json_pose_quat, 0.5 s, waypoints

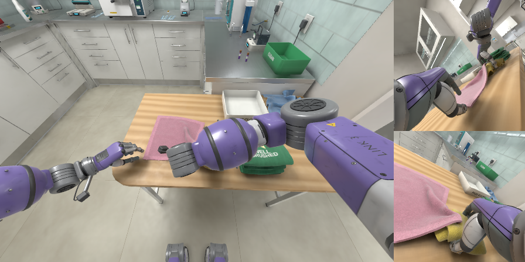R 411 -22 829, 6 -5 -100, 83 -56 8, 36, tips 15 13 124, 15 85 125, 6 44 78, -10 40 66. L 415 235 835, 42 -55 -72, -44 57 -69, 14, tips 15 -27 124, 15 -67 125, 6 -44 74, -10 -40 66. Base. Head 0 52. Camera 161 0 1309, 62 0 -78, 0 -100 0
{"right": {"position": [0.411, -0.022, 0.829], "rotation": [0.035, 0.882, 0.470, 0.015], "gripper": 0.036, "thumb": [0.015, 0.013, 0.124], "index": [0.015, 0.085, 0.125], "middle": [0.006, 0.044, 0.078], "ring": [-0.010, 0.040, 0.066]}, "left": {"position": [0.415, 0.235, 0.835], "rotation": [0.120, -0.300, 0.878, -0.354], "gripper": 0.014, "thumb": [0.015, -0.027, 0.124], "index": [0.015, -0.067, 0.125], "middle": [0.006, -0.044, 0.074], "ring": [-0.010, -0.040, 0.066]}, "base": [0.000, 0.000, 0.000], "head": [-0.002, 0.902]}

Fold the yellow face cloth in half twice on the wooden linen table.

{"right": {"position": [0.411, -0.021, 0.834], "rotation": [0.031, 0.882, 0.470, 0.017], "gripper": 0.045, "thumb": [0.015, 0.004, 0.124], "index": [0.015, 0.089, 0.125], "middle": [0.007, 0.044, 0.075]}, "left": {"position": [0.412, 0.240, 0.861], "rotation": [0.124, -0.344, 0.875, -0.318], "gripper": 0.015, "thumb": [0.015, -0.026, 0.124], "index": [0.015, -0.068, 0.125], "middle": [0.006, -0.044, 0.073], "ring": [-0.010, -0.041, 0.066]}}
